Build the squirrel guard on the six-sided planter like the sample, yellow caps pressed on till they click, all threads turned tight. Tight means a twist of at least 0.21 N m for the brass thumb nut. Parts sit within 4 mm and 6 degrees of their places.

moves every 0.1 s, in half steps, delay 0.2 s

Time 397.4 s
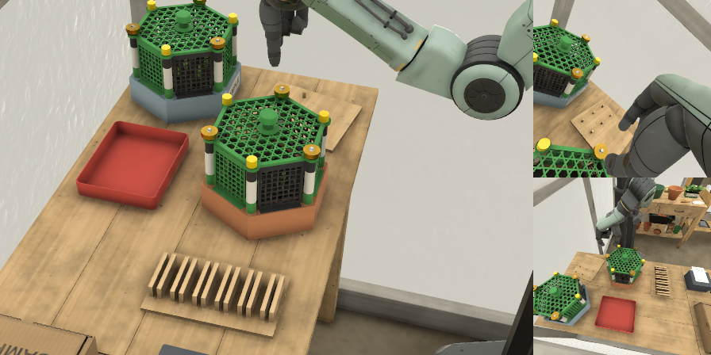C542 R510687545500600501508499600023t519527648i520585650m508552589r487549580e587662486

R456484457500446502500
R456490457500446502500
R456496455498446502500
R454504455498446500500
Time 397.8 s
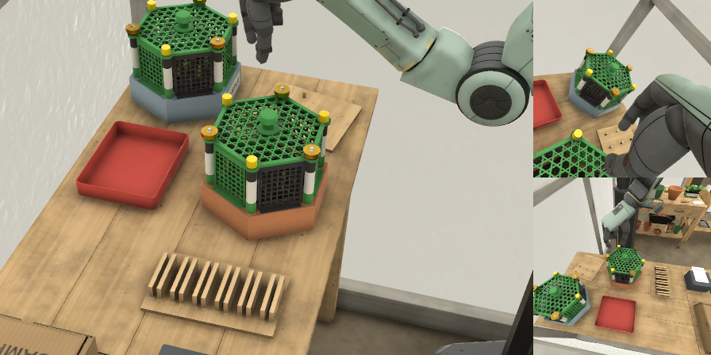C542 R501681536500600502467498594023t519527648i520585650m508552589r487549580e588663483

R454512457500446500500
R457524461498446502500
R464534464498446502500
R471546470498444502500
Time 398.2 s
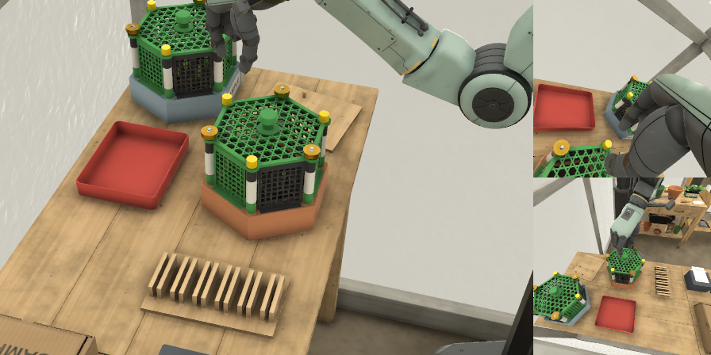C542 R491682526500600502431498572023t519527648i520585650m508552589r487549580e589663483

R476554478498446500500
R486560486498446500500
R490564491498446502500
R497562496498458502500
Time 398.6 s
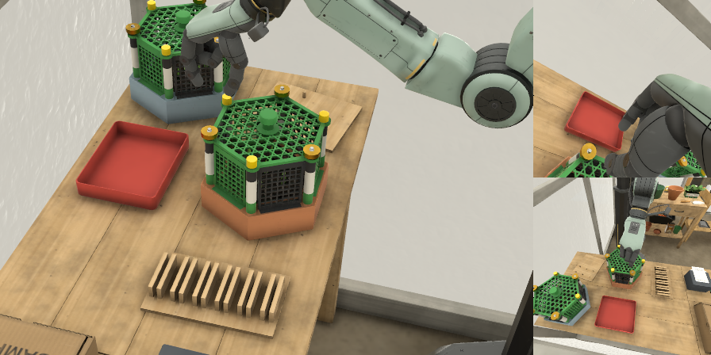C542 R484691519499600501407499537023t519527648i520585650m508552589r487549580e590664484

R500552500498472500500
R502534500498486500500
hold
hold
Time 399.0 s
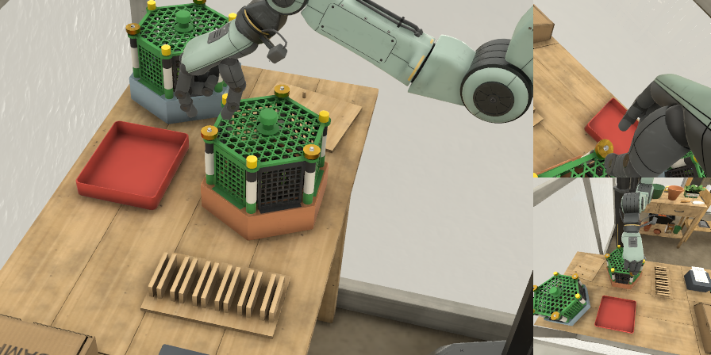C542 R482704518499600501400499505023t519527648i520585650m508552589r487549580e591664487

hold
R500512502500490500500
R500526502500482500500
R500530502500480500500
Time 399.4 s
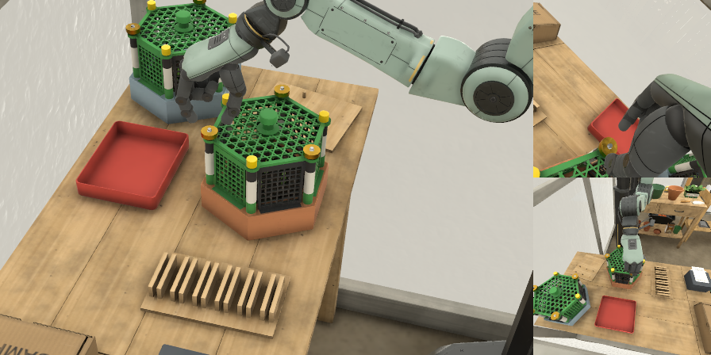C542 R482705518498600500400498504023t519527648i520585650m508552589r487549580e591664487

R500526502500480500500
R500514500500488500500
hold
hold
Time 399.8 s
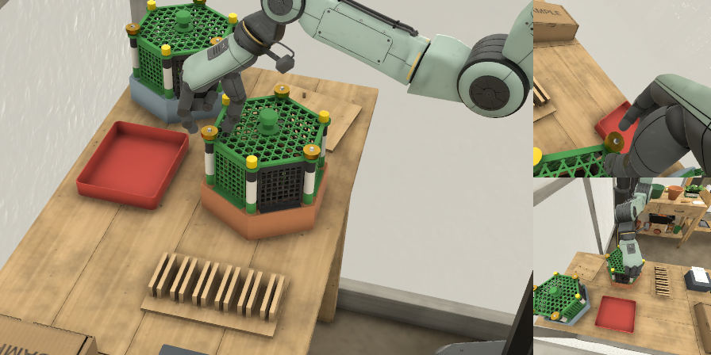C542 R482711518498600500401498489023t519527648i520585650m508552589r487549580e590663489

R500500500
hold
Rt500502500i500497500
R500502500t500506500i500494500
Rt500509500i501490500
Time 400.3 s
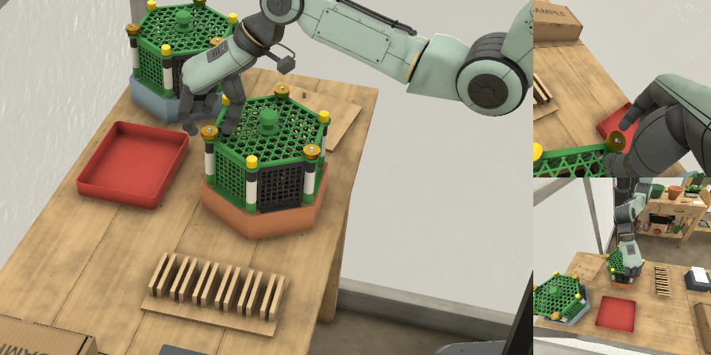C542 R482712518498600500401498487023t519527648i520585650m508552589r487549580e590663489

Rt500510500i501490500
Rt500504500i500495500
Rt500501500i500495499
R502500500500506500500t501510497i502487496m500500497r500500497
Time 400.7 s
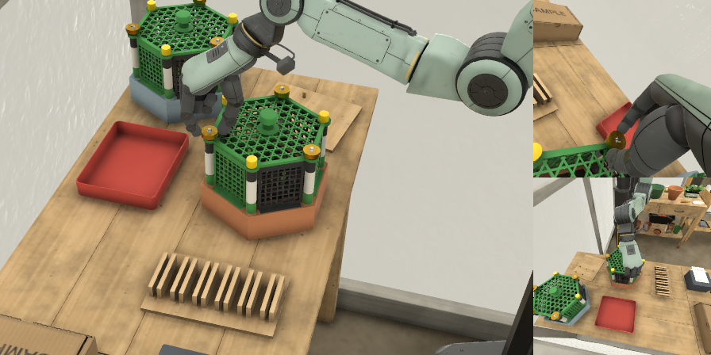C542 R482712518498600500401498487012t519534648i521578651m508552589r487549580e590663489

R502500500500516500500t502519494i504478493m500500496r500500496
R502500500500530500500t502522493i504476492
R502500500500544500500t503523493i504475491m500500496r500500497
R502500500500552500500m500500496r500500497
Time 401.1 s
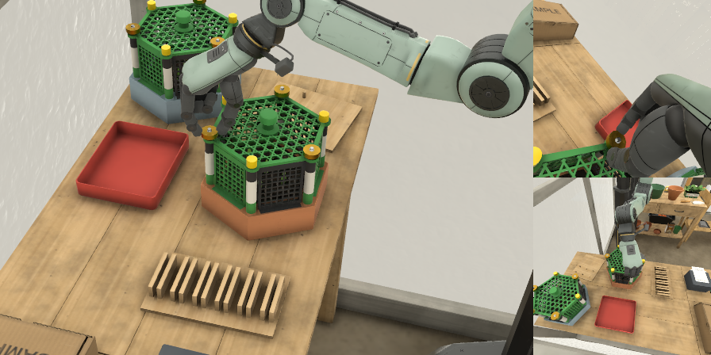C542 R482712518498600500400498493010t519536648i521577650m508552587r487549577e591663489

R502500500500554500500t506522493m500500496r500500497
R502500500502554500500m500500496r500500497
R502500500502556500500m500500496r500501497
R502500500500556500500
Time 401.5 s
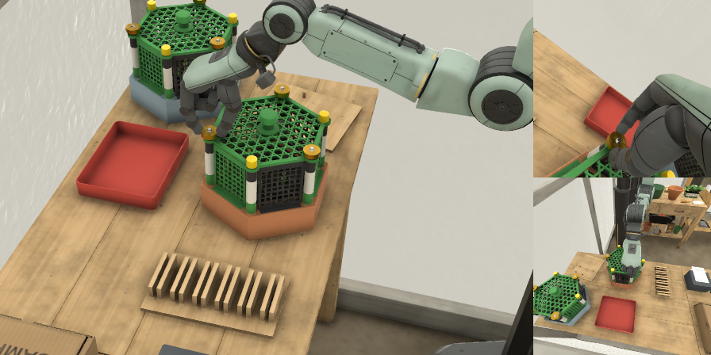C542 R482712518498600500404498530009t516536648i521576650m508552582r487549574e594665484

R502500500500556500500t507522493i503476492m500500497r500501497
R502500500502558500500
R502500500502560498500t509522494i503477492m500501498r500501498
R502500500500564498500
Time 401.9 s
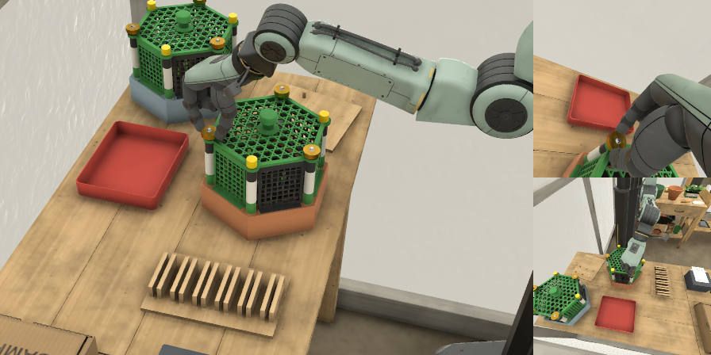C542 R482712518498600500425498566009t516536648i522576650m508553578r487550570e592665479

R502500500500568500500t510521494i502478492m500501499r500502499
R502500500500564500500t511521494i502479493
R502500500500556498500t513520494i502480493
R495498497500544500500i503482494
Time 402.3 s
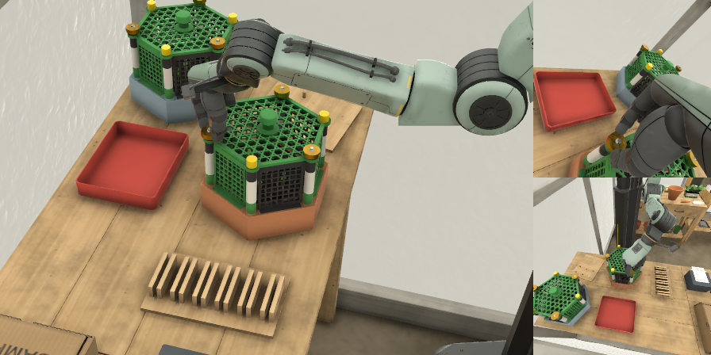C542 R482712518499600502465498594010t514536648i522576650m508554576r487551568e583661477

R491500497500530500500
R489500498500518500500
hold
R491498497
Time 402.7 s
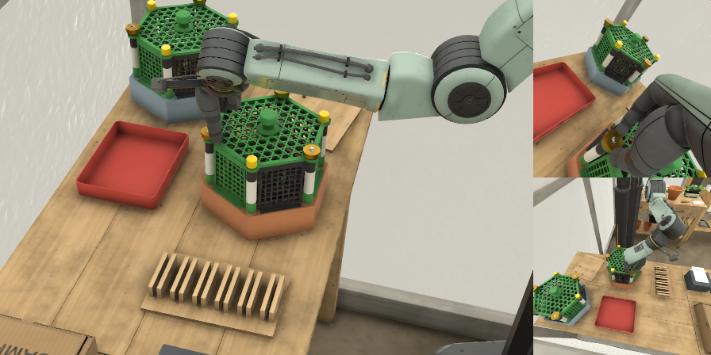C542 R484712518500600502498498600008t515536648i521574650m508554576r487552568e574656476

Rt514519494
hold
R498500500500500500500
hold
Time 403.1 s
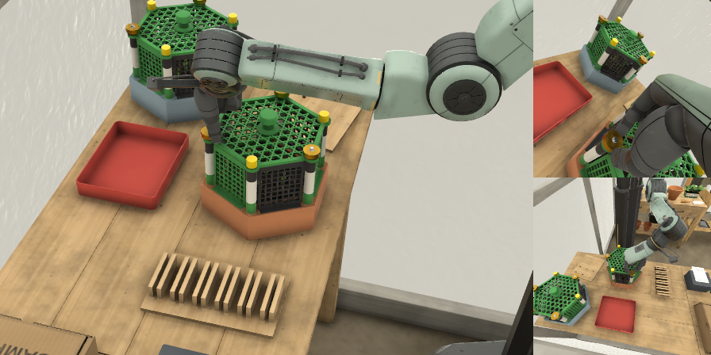C542 R484712518500600502501498600008t514537647i521574650m508554576r487552568e573655476

Rt514519494
R492500499
hold
hold
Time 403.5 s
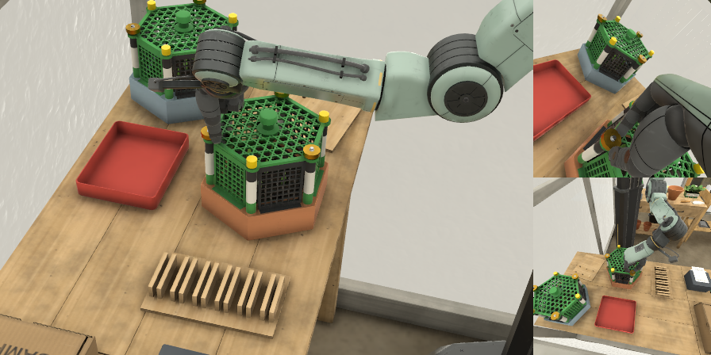C542 R485712518501600503502497600007t518537647i521573649m508554576r487552568e573656476

Rt507518495i502486495
R486498500t504511497i501491497
R482498499498498502500t501502500i500498500
R480498499498492502500t500499500i500501500
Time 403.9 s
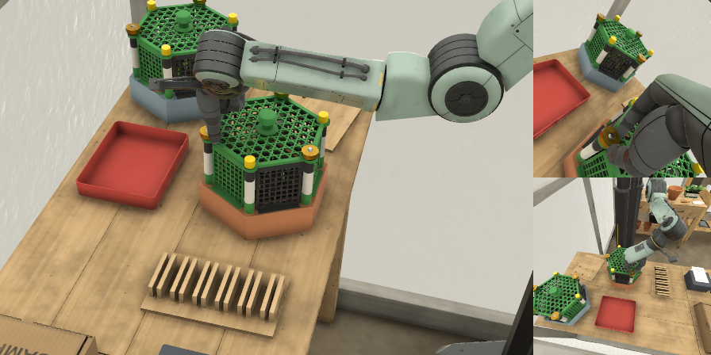C542 R485712518501600503502497600005t521539647i521572649m508554576r487552568e573656476

R484498499498484502500
R486498498498476502500t502499499i500499499
R491498497498468502500t503500500i500498499
R495496497498470502500t504498500i500501499
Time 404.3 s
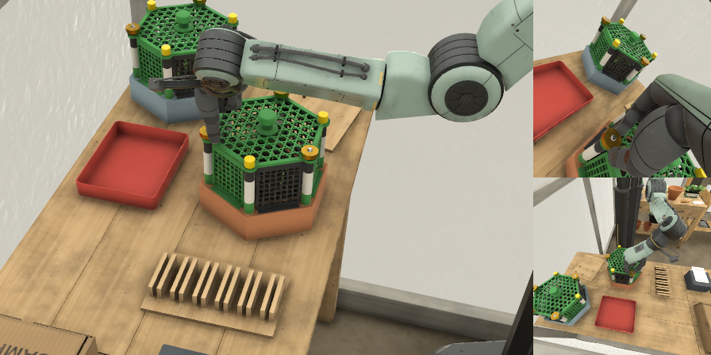C542 R484712518501600502497498600010t518536648i521576650m508554576r487552568e574656476

R497496496500484502500t503492500i499507499m500500502r500498505
Rt502490501i499508500m500499509r500499506
R498502498t499493501i499508500m500499507r500499506
Rt498499501i499503501m500500507r500499506
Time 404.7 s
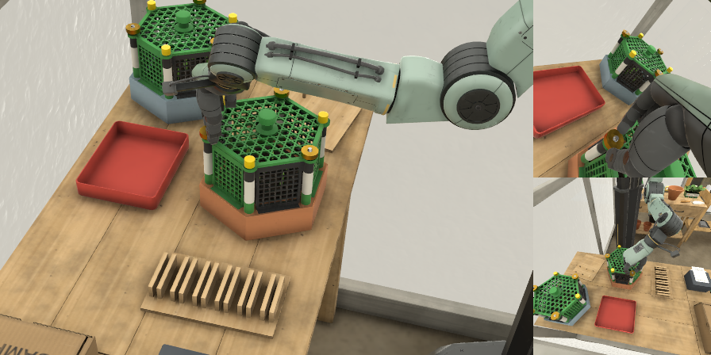C542 R483712518500600502479498598015t521532648i520580649m508554576r487551569e579659476

Rt498504500i500498500m500500507r500498506
R498500502t499508500i501493500
R496502503t499510500i501490500
Rt500510500i501489500
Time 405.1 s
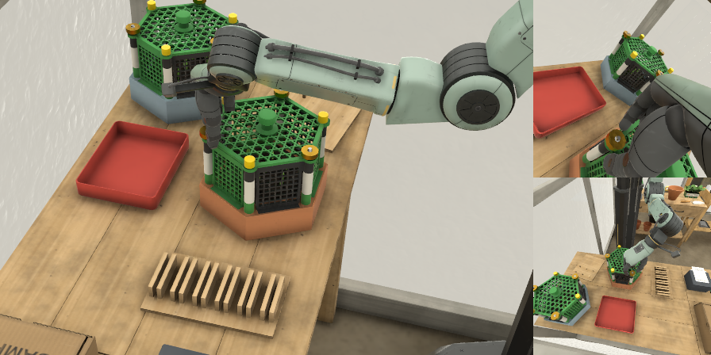C542 R483712518500600502479498598023t520527649i519586650m508553586r487549577e579659476

Rt500504499i500497499
Rt502511497i502490497m500500497r500500497
R500500500500504500500t502520493i503482493m500500496
R500498500500516500500t502522493i503480493r500500496
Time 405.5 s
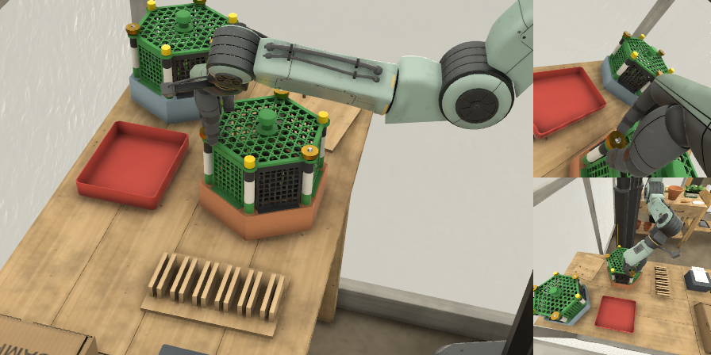C542 R482712518500600502479498598013t519534649i520578650m508552589r487549579e578659476

R498498500500534500500t502523493i503478493m500500496r500500497
R498498500500554500500t503523493m500500496r500500497
R500498500500564500500m500500496r500500497
R500498498500558500500t507523493i503480494m500500496r500501497
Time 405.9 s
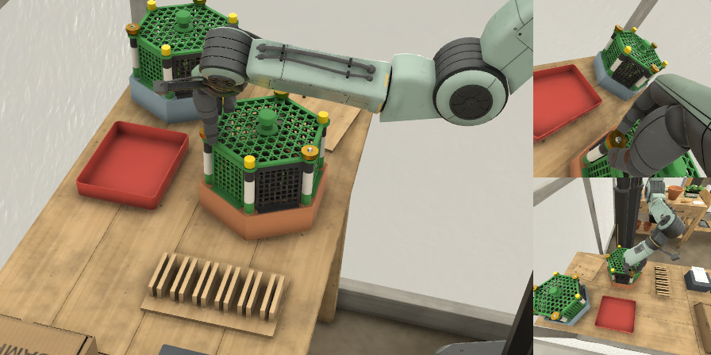C542 R482712518500600502492498600010t518535648i521577649m508553585r487549575e574656476

R500498498500546498500
R502498498498532498500t511523493m500500496r500501497
R502498498498520500500
R502500498500510500500t513523493m500501497r500501497
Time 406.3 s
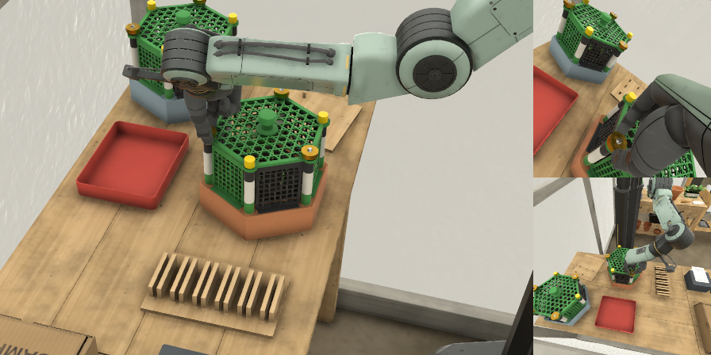C542 R482712518500600502534498594009t513536648i521576649m508553580r487550571e560645477

hold
hold
Rt511517495i502485495r500501499
Rt504506499i501495499r500500501
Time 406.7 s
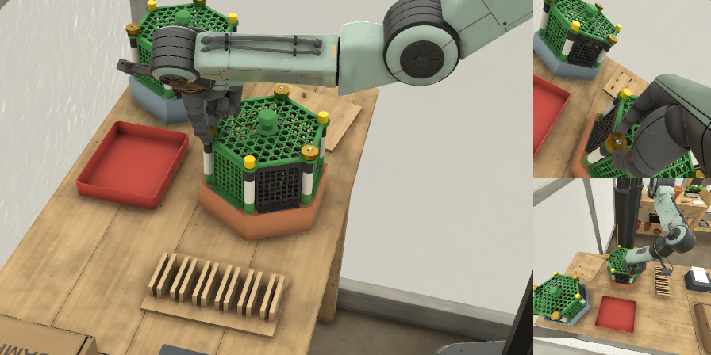C542 R482712518501600502542498591010t512536647i522576650m508554576r487551567e557641478

Rt500499500i499500500
Ri499501500r500499501
Rt500499500
Rt500499500i500500499
Rt500497500i500502500
Rt502493501i499506500m500499504r500499503
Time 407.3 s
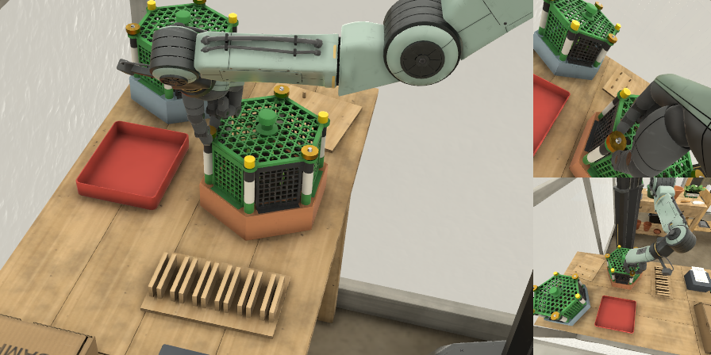C542 R482712518501600502543498590013t512535648i521579650m508554576r487550569e557641477

R500500500t505490501i499511500m500500507r500499506
Rt506492501i499507500m500500507r500499507
Rm500500507r500499507
Rt503499500m500499506
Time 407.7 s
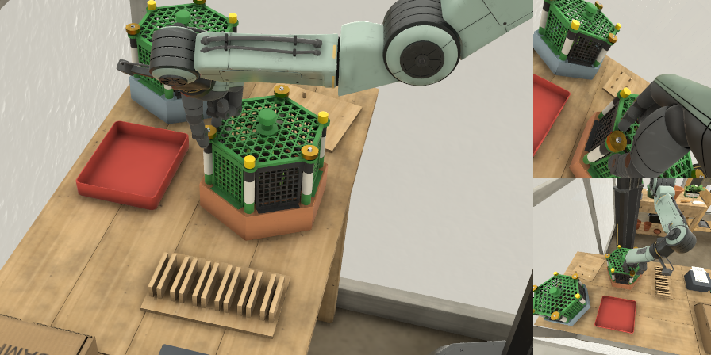C542 R482712518501600502543498590025t515527648i520587650m508553581r487549573e557641478

Rm500499505r500500503
hold
R500494500r500500501
R500470500500498500500
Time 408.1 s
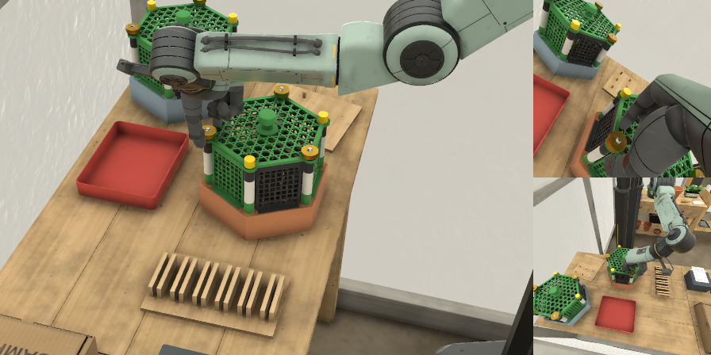C542 R482712518501600502543498590027t519525649i520589650m508552589r487549579e557641478

R502448500500494500500
R504438499500484500500
R504436499500472500500
R506438499500466498500
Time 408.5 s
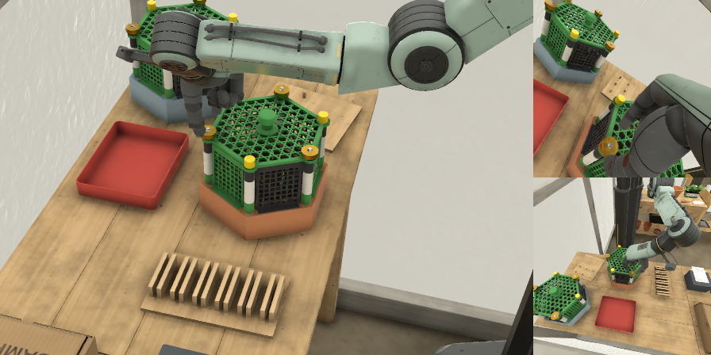C542 R482704518500600502539498592027t519525649i520589650m508552589r487548579e559643477

R510436498500464498500
R516432497500462500500
R519430495500460500500
R527432493500460500500
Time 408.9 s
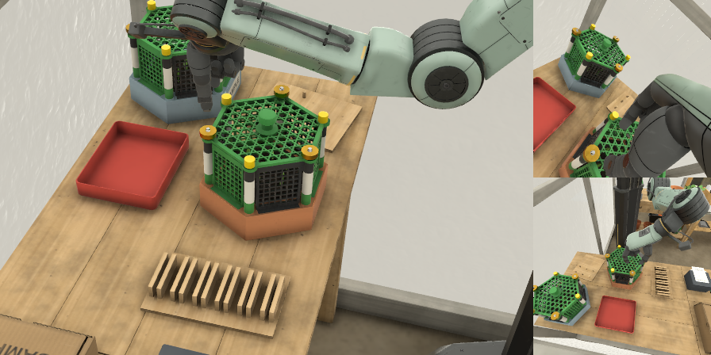C542 R484690517500600501514499599027t519525649i520589650m508552589r487548579e566650476

R535434492500458500500
R545440490500456498500
R557450488500456498500
R563468488500454500500
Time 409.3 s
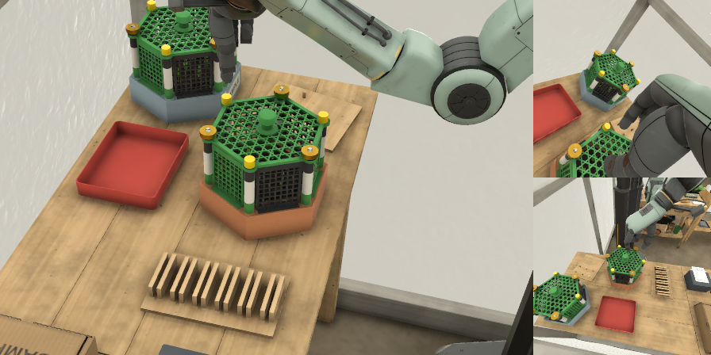C542 R490675516499600501482499598027t519525649i520589650m508552589r487548579e575657476

R553518489498450498500
R537564492498450498500
R519574495500458500500
R506558497500468500500
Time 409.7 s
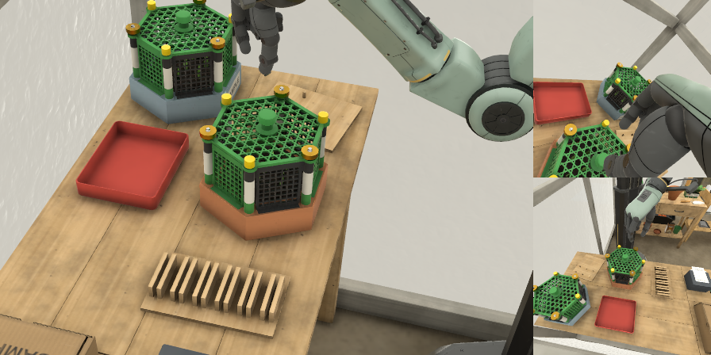C542 R502674513500600500448500585027t519525649i520589650m508552589r487548579e589664477

R502534500498484500500
R500512500498496500500
hold
hold
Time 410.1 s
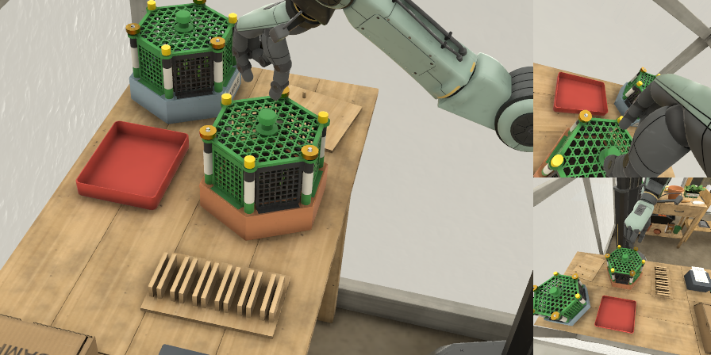C542 R504684513500600500432500573027t519525649i520589650m508552589r487548579e601669476

hold
hold
hold
hold
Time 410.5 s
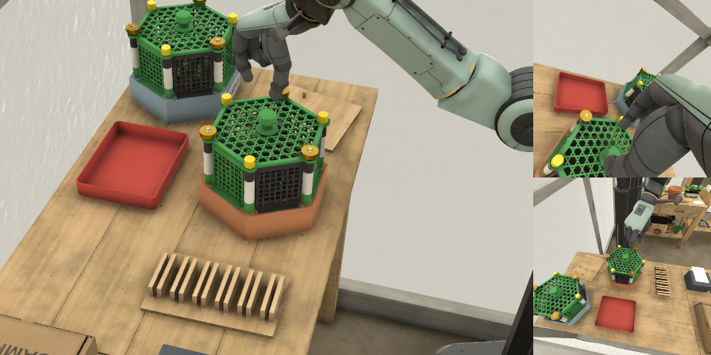C542 R504684513500600500432500573027t519525649i520589650m508552589r487548579e601669476

hold
hold
hold
hold
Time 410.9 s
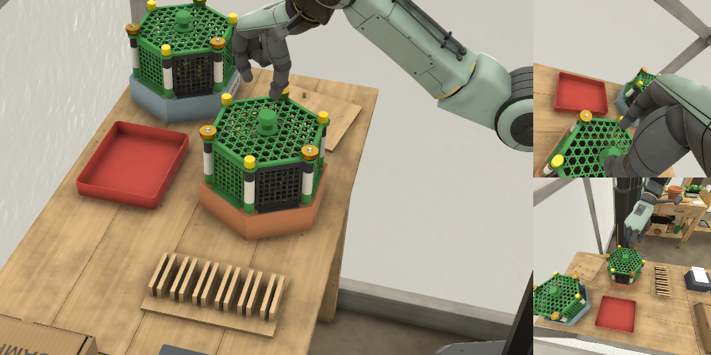C542 R504684513500600500432500573027t519525649i520589650m508552589r487548579e601669476

done
